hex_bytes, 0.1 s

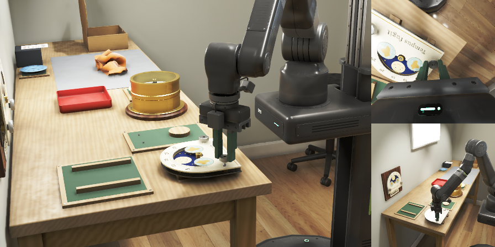R 72 507 1157, 0 100 0, 78 0 -62, 24. Base. Camera 564, -1 35 94, 100 4 0

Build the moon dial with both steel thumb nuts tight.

800800800800800800FFF800800800
